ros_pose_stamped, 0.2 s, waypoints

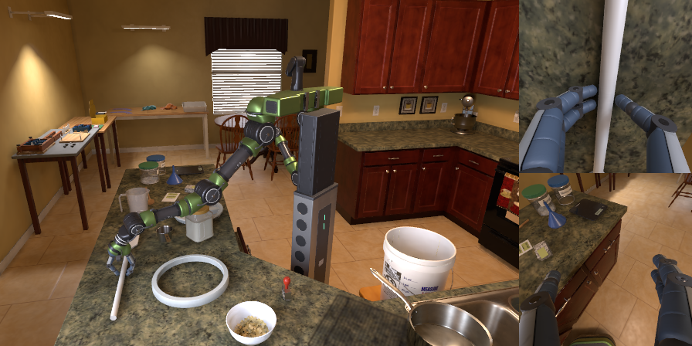R 554 -226 1164, 76 0 -64, 0 -100 0, 126, tips 0 -75 146, 12 74 147, -12 74 147. L 286 883 932, 0 0 -100, 60 80 0, 26, tips 0 23 145, 12 -20 146, -12 -20 146. Base. Camera -978 1475 1859, 61 -72 -35, -76 -65 1
right_pose: {position: {x: 0.5537, y: -0.2261, z: 1.1643}, orientation: {x: 0.907, y: 0.001, z: 0.422, w: 0.002}}
right_gripper: {position: 0.1261}
right_thumb: {thumb_x: 0.0000, thumb_y: -0.0749, thumb_z: 0.1456}
right_index: {index_x: 0.0115, index_y: 0.0736, index_z: 0.1467}
right_middle: {middle_x: -0.0115, middle_y: 0.0736, middle_z: 0.1467}
left_pose: {position: {x: 0.2862, y: 0.8826, z: 0.9318}, orientation: {x: -0.315, y: -0.949, z: 0.000, w: 0.001}}
left_gripper: {position: 0.0258}
left_thumb: {thumb_x: 0.0000, thumb_y: 0.0226, thumb_z: 0.1448}
left_index: {index_x: 0.0115, index_y: -0.0203, index_z: 0.1462}
left_middle: {middle_x: -0.0115, middle_y: -0.0203, middle_z: 0.1462}
base: {forward: 0.0000, left: 0.0000, turn_left: 0.000}

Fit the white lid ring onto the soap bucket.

right_pose: {position: {x: 0.5538, y: -0.2260, z: 1.1642}, orientation: {x: 0.907, y: 0.001, z: 0.422, w: 0.002}}
left_pose: {position: {x: 0.2865, y: 0.8830, z: 0.9321}, orientation: {x: -0.315, y: -0.949, z: 0.000, w: 0.001}}
left_gripper: {position: 0.0432}
left_thumb: {thumb_x: 0.0000, thumb_y: 0.0306, thumb_z: 0.1448}
left_index: {index_x: 0.0115, index_y: -0.0295, index_z: 0.1461}
left_middle: {middle_x: -0.0115, middle_y: -0.0294, middle_z: 0.1461}
base: {forward: 0.0000, left: 0.0002, turn_left: -0.001}
